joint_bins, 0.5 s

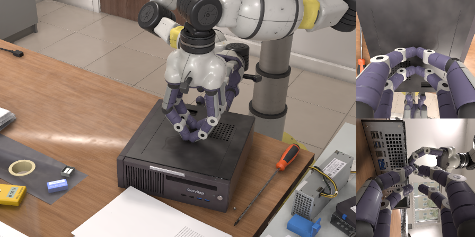R joints 36 7 -76 95 -56 -59 86, 767 183 115, 94 32 11, -11 -3 99, 14, tips 29 -20 234, 29 20 234, -29 20 234, -29 -20 234. L joints 80 13 -64 47 -114 100 -42, 942 248 117, 0 0 -100, 33 -94 0, 0, tips 29 11 233, 29 -8 233, -29 -9 233, -29 9 233. Torso joints 591. Camera 1924 924 930, -67 -50 -55, -61 79 2

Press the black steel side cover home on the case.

128 128 128 128 128 128 128 17 128 128 128 128 128 128 128 128 128 128 128 128 138 125 126 119 124 123 123 0 128 128 128 128 128 128 128 128 128 128 128 128 129
